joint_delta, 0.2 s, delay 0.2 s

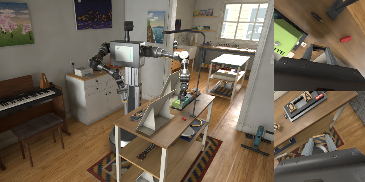R joints 78 -9 -120 101 -43 -39 -47, 388 128 99, 27 40 -88, 83 -56 0, 41. L joints 76 89 -119 84 -46 7 10, 277 684 87, 3 -5 -100, 97 23 1, 41. Torso joints 881. Base. Camera 1928 890 893, -86 -35 -38, -38 92 1

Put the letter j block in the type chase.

R500500500500500500500490 L561674632623361559542490 B500500500
